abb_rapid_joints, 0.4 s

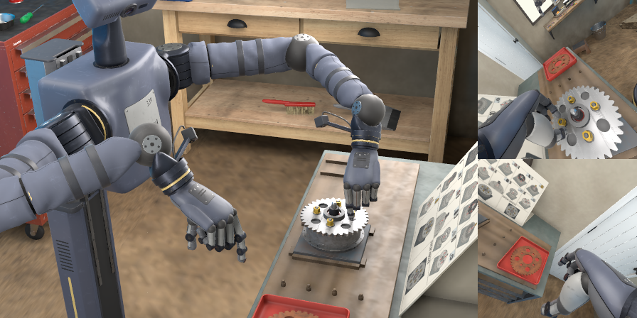R joints 120 81 -100 127 78 -77 48, 459 -323 1103, 0 0 -100, 100 0 0, 56, tips 15 -1 125, 15 95 126, 6 44 74, -10 40 65, -22 39 59. L joints 93 34 -99 79 118 -55 -44, 588 84 973, 0 2 -100, -17 98 2, 10, tips 16 -29 124, 15 -65 126, 6 -44 70, -10 -41 62, -22 -39 57. Torso joints 693. Base. Camera 939 -1207 1826, -38 79 -48, 91 42 -4
T_ROB_R: MoveAbsJ [119.5,80.6,-100.2,126.7,78.1,-76.6,47.7], vmax, fine, tool0;
T_ROB_R: g_MoveTo 55.9;
T_ROB_R: Set_thumb [15.2,-1.4,124.6];
T_ROB_R: Set_index [14.7,95.2,125.6];
T_ROB_R: Set_middle [6.3,43.9,73.8];
T_ROB_R: Set_ring [-9.9,39.8,65.5];
T_ROB_R: Set_little [-21.7,38.7,59.1];
T_ROB_L: MoveAbsJ [93.3,33.6,-99.5,79.5,118.4,-54.6,-43.8], vmax, fine, tool0;
T_ROB_L: g_MoveTo 10.2;
T_ROB_L: Set_thumb [15.6,-29.3,124.4];
T_ROB_L: Set_index [15.2,-65.3,125.6];
T_ROB_L: Set_middle [6.4,-43.7,70.3];
T_ROB_L: Set_ring [-10.0,-40.5,62.3];
T_ROB_L: Set_little [-21.8,-39.2,56.6];
Set_torso [693.1];
Set_base [0.0,0.0,0.0];

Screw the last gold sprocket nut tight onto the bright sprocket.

T_ROB_R: MoveAbsJ [119.5,80.5,-100.3,126.8,78.0,-76.6,47.9], vmax, fine, tool0;
T_ROB_R: g_MoveTo 56.2;
T_ROB_R: Set_index [14.8,95.6,125.6];
T_ROB_R: Set_middle [6.4,43.6,73.1];
T_ROB_R: Set_ring [-9.9,39.9,65.6];
T_ROB_R: Set_little [-21.2,38.4,58.6];
T_ROB_L: MoveAbsJ [106.8,34.7,-118.3,94.4,97.2,-34.4,9.3], vmax, fine, tool0;
T_ROB_L: g_MoveTo 10.0;
T_ROB_L: Set_thumb [15.7,-29.3,124.4];
T_ROB_L: Set_index [15.2,-64.2,125.6];
T_ROB_L: Set_middle [6.4,-44.3,73.3];
T_ROB_L: Set_ring [-10.0,-40.5,65.0];
T_ROB_L: Set_little [-20.8,-39.4,59.3];
